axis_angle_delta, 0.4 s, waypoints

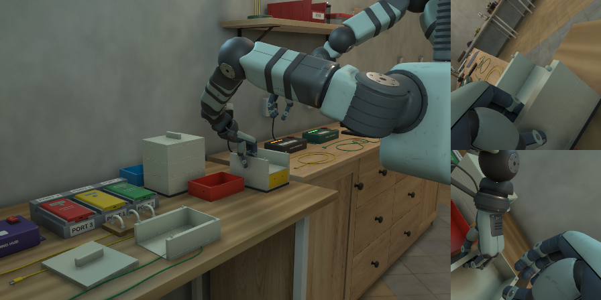R 509 53 226, 15 5 -99, 91 39 15, 19, tips 13 23 104, 18 55 105, 3 55 105, -10 55 102. L 565 119 77, 0 -11 -99, 0 99 -11, 6, tips 13 -29 104, 17 -48 106, 4 -46 105, -11 -43 103. Base. Camera -392 850 399, 81 -55 -23, -56 -83 0

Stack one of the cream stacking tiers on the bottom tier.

right position: 0.0 0.0 0.0; gripper: 2.0; thumb: 0.0 -0.1 0.0; index: 0.0 0.0 0.0; middle: 0.0 0.0 -0.1; ring: 0.0 0.0 0.0
left position: 0.0 0.0 0.0; rotation: 0.97 0.22 0.10 0.4; gripper: 0.8; thumb: 0.0 0.1 0.0; index: 0.0 -0.1 0.0; middle: 0.0 -0.1 0.0; ring: 0.0 -0.1 0.0
base: 0.1 0.0 0.0
